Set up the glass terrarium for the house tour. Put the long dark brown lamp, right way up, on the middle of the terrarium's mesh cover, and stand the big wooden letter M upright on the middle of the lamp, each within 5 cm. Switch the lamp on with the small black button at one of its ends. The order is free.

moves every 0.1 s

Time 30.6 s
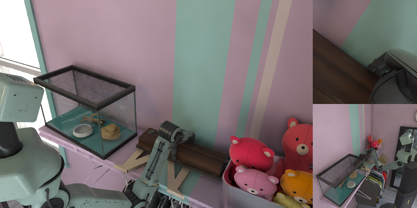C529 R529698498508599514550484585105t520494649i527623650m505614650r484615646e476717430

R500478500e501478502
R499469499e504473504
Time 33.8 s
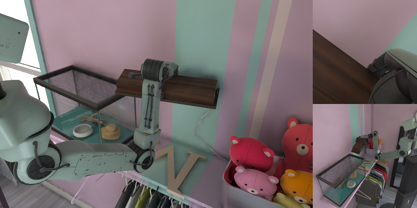C529 R509616508513589543527455585105t519494649i527622650m505614651r483614646e484662442

R447479523507497497500
R445486525506498498500
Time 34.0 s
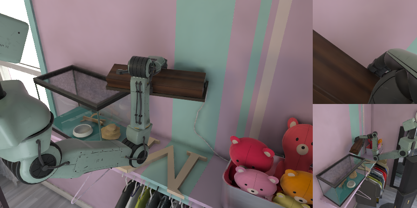C529 R495611515515586549524449583105t519494649i527622650m505614651r483614646e478661448

R445491526506498498500
R445494528505498498500
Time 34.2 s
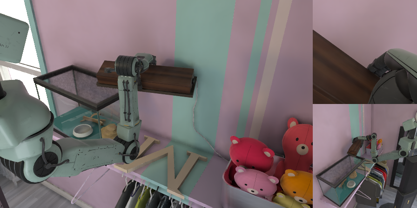C529 R483610521515584553522445581105t519493649i527622650m505614651r483614646e469663454

R446496528504499499500
R445498528503499499500i500482504r501494500
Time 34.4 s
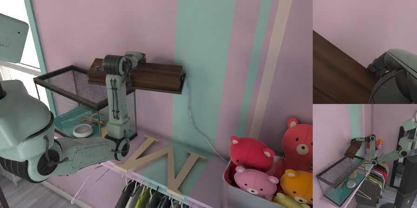C529 R471609528515582555522443579105t519493649i527622650m505614651r483614646e458664460

R445500529502500499500
R446501529500501499500
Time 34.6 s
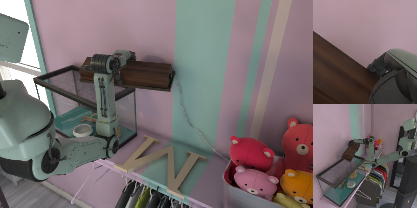C529 R462610533516582555522442579106t519493649i527623650m505613651r484614646e447665464

R445500528499502500500
R445500528497503501500
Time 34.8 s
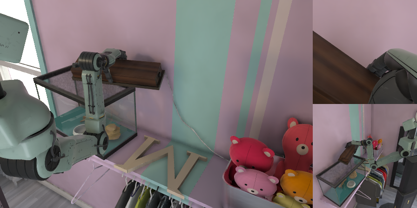C529 R447611541516583554524444579106t519493649i527623650m505613651r484614646e435665467

R445500528495504501500
R446500529491506503500
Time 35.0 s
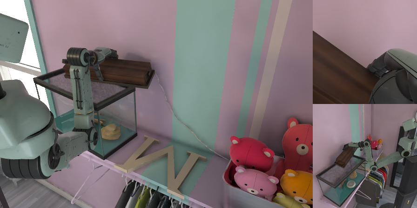C529 R435612548517586548528449581106t519493649i527623650m505613651r484614646e423662470

R446500529488508504500
R451501527488508505500
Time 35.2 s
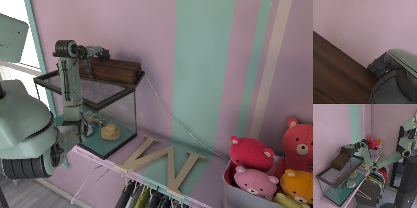C529 R423613554516591538535458584106t519493649i527623650m505614651r484614646e413655474

R457503524488508506500
R463504521487509506500
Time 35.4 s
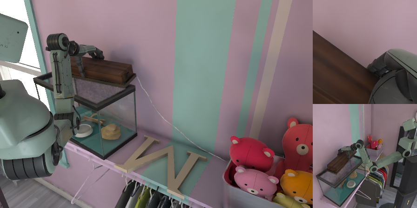C529 R413615559514595528543469585106t519493649i527623650m505614651r484614646e405648476

R468506519488509506500
R476511514491507505500
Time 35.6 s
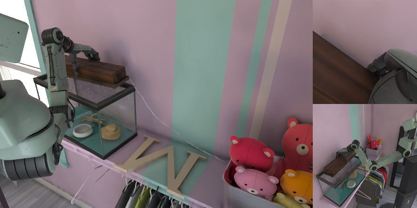C529 R408616562512597520548477584106t519493649i527623650m505614651r484615646e400640478

R485517508494504504500
R494518503
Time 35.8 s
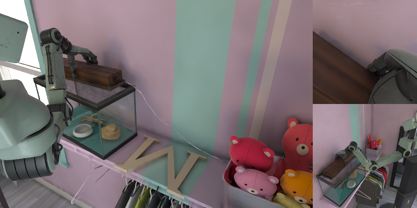C529 R403622564510599514552483584106t519494649i527623650m505614651r484615646e398639478

R500515500
R501508498
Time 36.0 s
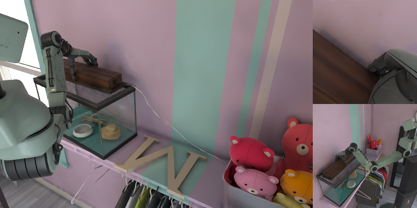C529 R403624564509598516552482584106t519494649i527624650m505614651r484615646e398641477

hold
hold
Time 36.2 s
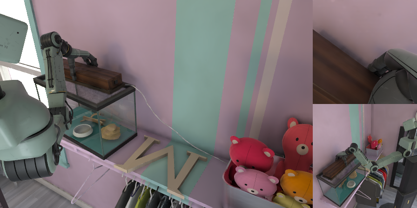C529 R403624564509598516552481583106t519494649i527624650m505614651r484615646e398642477

hold
hold
